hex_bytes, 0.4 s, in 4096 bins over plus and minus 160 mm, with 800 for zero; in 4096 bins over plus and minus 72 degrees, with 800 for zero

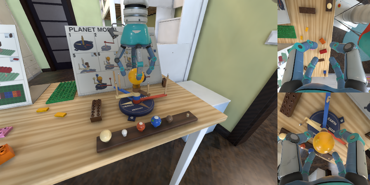R -8 108 311, 0 100 0, 98 0 20, 66, tips 0 -39 123, 39 0 123, 0 40 123, -39 0 123. L -205 -74 142, 0 100 -1, 91 0 -40, 42, tips 0 27 123, 27 0 123, 0 -28 123, -28 0 123. Base. Head 0 31. Camera 241, 0 51 86, 100 0 0

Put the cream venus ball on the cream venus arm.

7FB80160280080080079E800800800800800800800800800800800800800800800800800800AA2800800800800800800800800800800800800800800800800800
